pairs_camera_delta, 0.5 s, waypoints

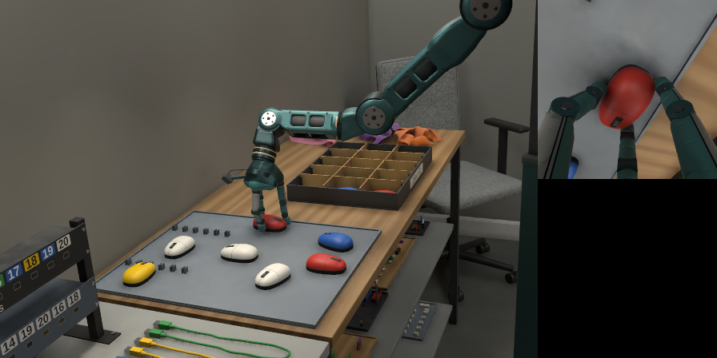R 1 98 1765, 12 91 40, 52 -40 75, 66, tips 0 -36 160, 38 22 164, -38 22 164. Base. Camera 701, -7 -94 -32

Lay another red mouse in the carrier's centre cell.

position x=-3 y=-35 z=-12 rotation rx=+0.1 ry=+0.0 rz=+0.0 grip=-15 thumb thumb_x=+0 thumb_y=+11 thumb_z=-2 index index_x=-5 index_y=-2 index_z=+0 middle middle_x=+6 middle_y=-4 middle_z=+0 | base forward=+0 left=+0 turn_left=+0.0
